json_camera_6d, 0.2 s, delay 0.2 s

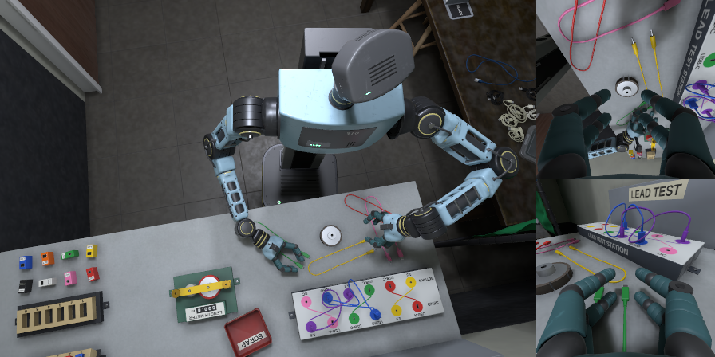R 99 300 1135, 82 57 10, -54 81 -21, 25, tips 19 -21 131, 19 21 131, -19 20 131, -19 -21 131. L 336 168 1035, -38 23 90, 0 97 -25, 38, tips 19 27 131, 19 -27 131, -19 -28 131, -19 27 131. Base. Camera 1209, 0 -25 -97
{"right": {"position": [0.099, 0.300, 1.135], "rotation": [0.200, -0.114, -0.973, -0.543, 0.814, -0.207], "gripper": 0.025, "thumb": [0.019, -0.021, 0.131], "index": [0.019, 0.021, 0.131], "middle": [-0.019, 0.020, 0.131], "ring": [-0.019, -0.021, 0.131]}, "left": {"position": [0.336, 0.168, 1.035], "rotation": [0.926, 0.094, 0.365, 0.000, 0.968, -0.250], "gripper": 0.038, "thumb": [0.019, 0.027, 0.131], "index": [0.019, -0.027, 0.131], "middle": [-0.019, -0.028, 0.131], "ring": [-0.019, 0.027, 0.131]}, "base": [0.000, 0.000, 0.000]}

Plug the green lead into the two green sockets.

{"right": {"position": [0.102, 0.303, 1.146], "rotation": [0.178, -0.133, -0.975, -0.547, 0.810, -0.210], "gripper": 0.025, "thumb": [0.019, -0.020, 0.131], "index": [0.019, 0.020, 0.131], "middle": [-0.019, 0.020, 0.131], "ring": [-0.019, -0.021, 0.131]}, "left": {"position": [0.336, 0.168, 1.035], "rotation": [0.926, 0.095, 0.365, 0.000, 0.968, -0.250], "gripper": 0.039, "thumb": [0.019, 0.028, 0.131], "index": [0.019, -0.027, 0.131], "middle": [-0.019, -0.029, 0.131], "ring": [-0.019, 0.028, 0.131]}, "base": [0.000, 0.000, 0.000]}
